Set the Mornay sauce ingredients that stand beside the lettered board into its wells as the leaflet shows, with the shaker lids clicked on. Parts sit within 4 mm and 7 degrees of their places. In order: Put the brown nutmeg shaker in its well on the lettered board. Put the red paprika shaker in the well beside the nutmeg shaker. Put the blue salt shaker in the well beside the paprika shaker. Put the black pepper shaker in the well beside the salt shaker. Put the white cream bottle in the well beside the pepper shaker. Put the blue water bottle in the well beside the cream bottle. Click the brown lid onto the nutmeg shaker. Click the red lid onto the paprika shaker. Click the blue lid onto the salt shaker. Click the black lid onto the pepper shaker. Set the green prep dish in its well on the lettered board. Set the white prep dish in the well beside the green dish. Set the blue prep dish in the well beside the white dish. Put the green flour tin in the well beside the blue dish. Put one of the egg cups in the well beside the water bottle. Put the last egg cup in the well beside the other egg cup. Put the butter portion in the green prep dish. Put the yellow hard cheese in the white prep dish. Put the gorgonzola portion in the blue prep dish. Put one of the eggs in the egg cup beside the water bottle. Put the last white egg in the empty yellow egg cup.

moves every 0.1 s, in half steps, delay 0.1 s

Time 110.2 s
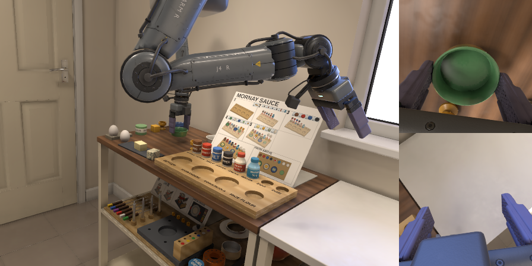C516 R594541429561579509525491404094e475516403 L483598594500600500567500574083e473457619

L485490399
L491490401
L497492402e516542491
L505492400
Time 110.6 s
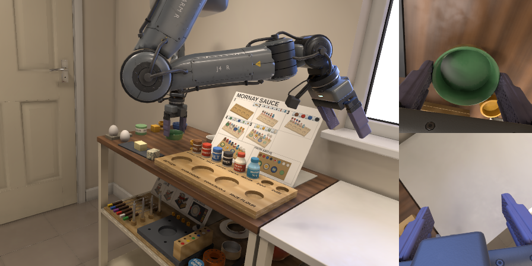C516 R594541429561579509525491404094e475516403 L480596572500600500567500574083e475465618

L513494399
L515496401
L523496401
L529498403
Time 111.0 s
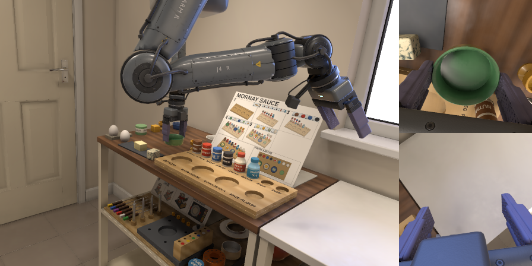C516 R594541429561579509525491404094e475516403 L483595549500600500567500574083e479478613

L533502408
L534508416e534566458
L532514430e530558457
L522516455
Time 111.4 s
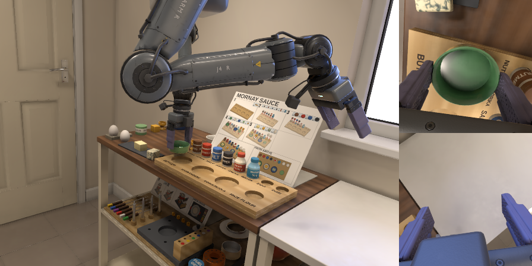C516 R594541429561579509525491404094e475516403 L490596530500600500567500574083e486492604

L507514480
L500510496
L500506500
hold
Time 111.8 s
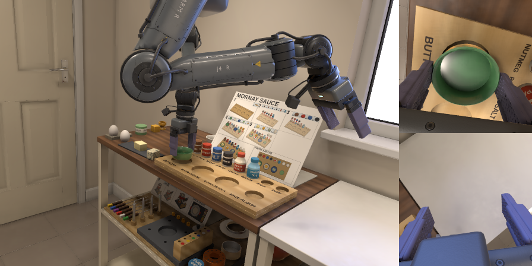C516 R594541429561579509525491404094e475516403 L492599525500600500567500574083e487495601

L500502500
hold
hold
L500504500
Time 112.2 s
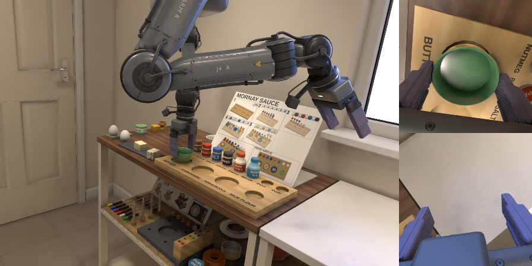C516 R594541429561579509525491404094e475516403 L492599525500600500567500574083e487496601

L500512500
L500520498
L500522498
L500518500
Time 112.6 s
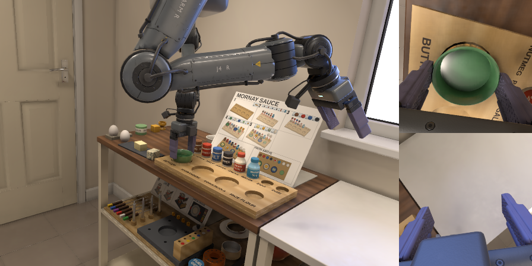C516 R594541429561579509525491404094e475516403 L492603525500600500567500574083e487497600

L500512502
hold
hold
L500502500500500500510
hold
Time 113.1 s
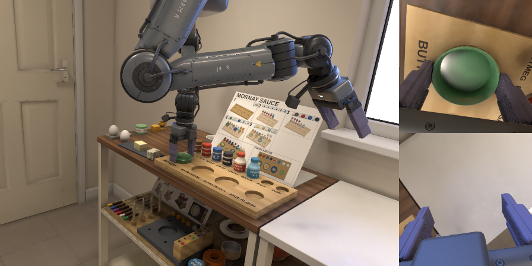C516 R594541429561579509525491404094e475516403 L492605525500600500567500574083e487498599

hold
hold
L502498498
L502484500
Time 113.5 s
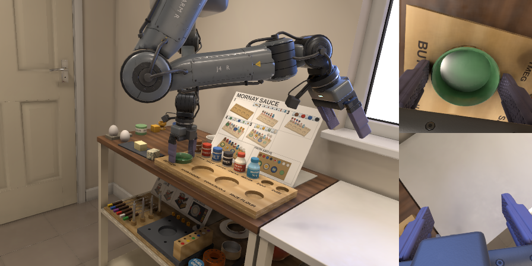C516 R594541429561579509525491404094e475516403 L492605525500600500567500574093e488498599

L500468500
L500452506
L503442514
L510444531
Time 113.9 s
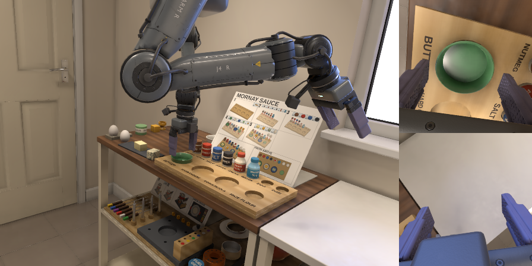C516 R594541429561579509525491404094e475516403 L493595526500600500567500574093e485493603

L514452549e492448538
L520462571e494434544
L527474590
L531486598
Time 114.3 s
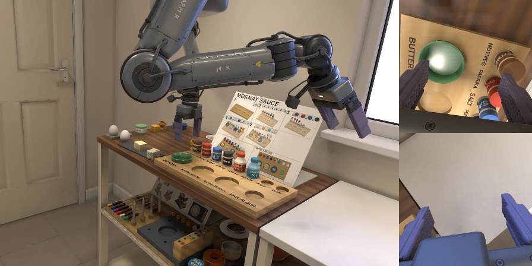C516 R594541429561579509525491404094e475516403 L497586541500600500567500574093e483479612

L531494598
L533500598
L535506598
L537510596
